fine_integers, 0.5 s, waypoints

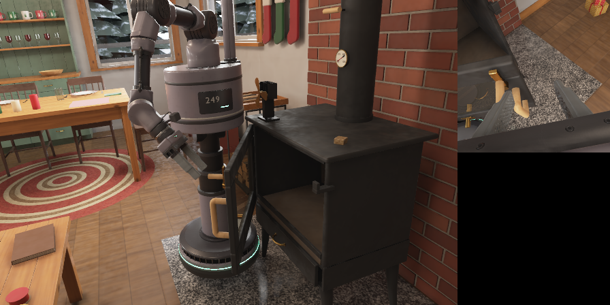R 473 -176 842, 36 54 -76, 85 -53 3, 65. Camera 1407 -395 1249, -89 31 -35, 35 93 -7
47325,-17621,84190,-23407,-13202,-8857,6492

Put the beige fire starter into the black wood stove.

53717,-1223,90010,-19946,-15205,-8369,6492
